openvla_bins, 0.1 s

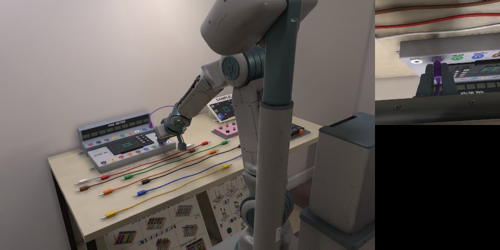R -100 58 1201, -37 42 83, -84 25 -49, 11. Base. Camera 570, -5 -92 -39

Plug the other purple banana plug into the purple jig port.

128 131 130 128 128 128 0 128 128 128
